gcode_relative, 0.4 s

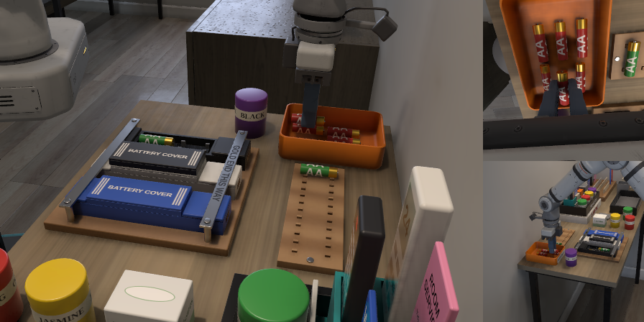R 553 -302 48, -1 0 -100, -33 -94 0, 13. Camera 350 -929 376, 14 83 -53, 99 -15 2

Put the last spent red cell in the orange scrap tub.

G91 G1 X0.1 Y0.1 Z-25.7 A0.0 B0.0 C0.5 S22.9
